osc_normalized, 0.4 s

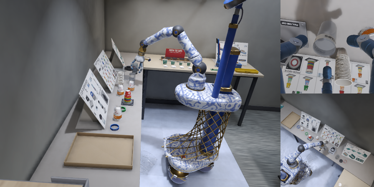R 565 -241 165, 19 -9 -98, 41 91 -1, 73, tips 0 -45 147, 39 23 146, -39 22 147. Base. Camera 524 1603 877, 0 -89 -46, -100 -3 7

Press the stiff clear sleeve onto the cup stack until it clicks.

[0.203, -0.040, -0.270, 0.037, 0.102, 0.001, -0.04, 0.000, 0.000, 0.000, 0.000, 0.000, 0.000, 0.000, 0.000, 0.000, 0.000, 0.000, 0.000]
